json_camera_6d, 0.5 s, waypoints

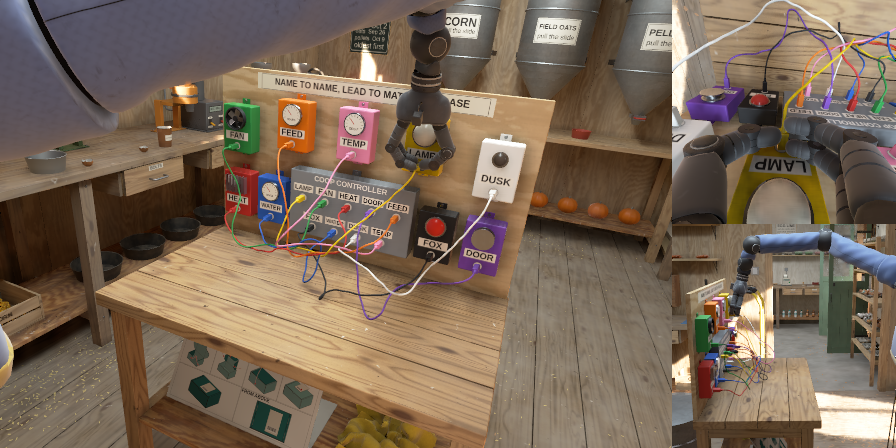R 181 -127 999, 1 82 57, -93 -21 32, 3, tips 0 -15 160, 15 9 161, -15 13 162. Base. Camera 542, 8 -93 -37
{"arm": {"position": [0.181, -0.127, 0.999], "rotation": [-0.379, 0.527, -0.760, -0.925, -0.208, 0.317], "gripper": 0.003, "thumb": [0.000, -0.015, 0.160], "index": [0.015, 0.009, 0.161], "middle": [-0.015, 0.013, 0.162]}, "base": [0.000, 0.000, 0.000]}

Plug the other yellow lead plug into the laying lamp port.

{"arm": {"position": [0.183, -0.126, 1.001], "rotation": [-0.380, 0.529, -0.759, -0.925, -0.209, 0.318], "gripper": 0.000, "thumb": [0.000, -0.017, 0.156], "index": [0.015, 0.015, 0.159], "middle": [-0.015, 0.016, 0.158]}, "base": [0.000, 0.000, 0.001]}
